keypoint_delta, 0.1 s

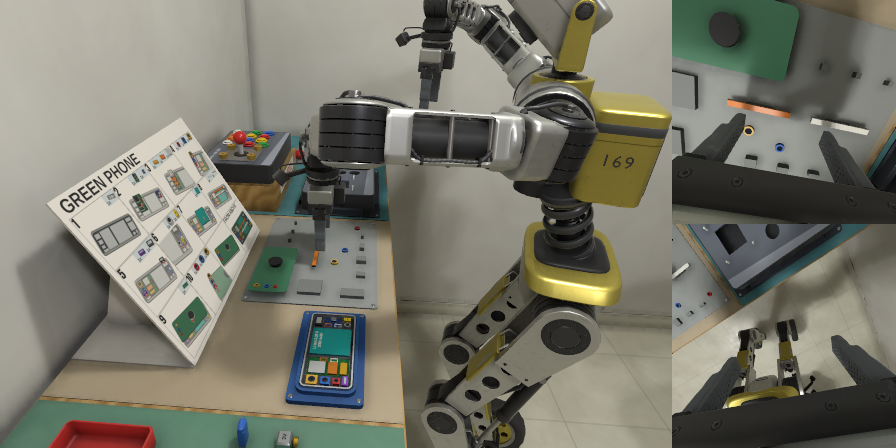R 227 224 1051, 0 100 0, 37 0 93, 110. L -20 452 803, 0 100 0, 8 0 100, 90. Base. Camera 496, 1 47 88, 100 -2 0

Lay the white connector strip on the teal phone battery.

R500500500 L497500546500499502500501502 B500500500
